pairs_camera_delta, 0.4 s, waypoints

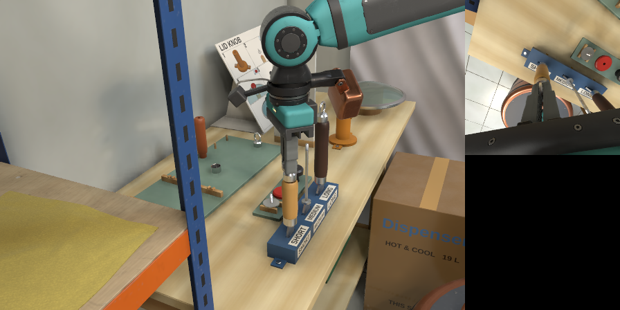R 100 18 787, 7 90 44, -21 -42 88, 4. Camera 545, -6 -90 -44

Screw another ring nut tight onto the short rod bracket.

position x=+0 y=+0 z=+0 rotation rx=+0.0 ry=-0.3 rz=-0.1 grip=+30
